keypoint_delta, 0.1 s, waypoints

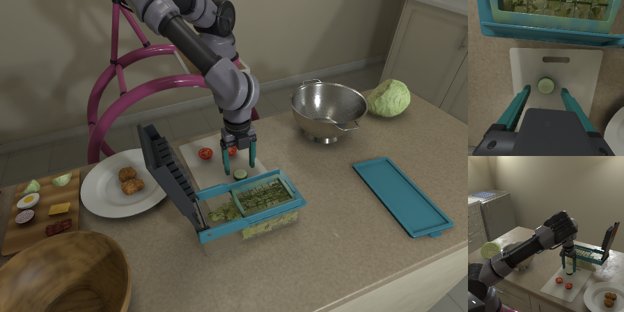R -10 576 588, 0 100 0, -93 0 -36, 64. Camera 1530, -3 67 74, 100 5 0

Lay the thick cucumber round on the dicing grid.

R501510498
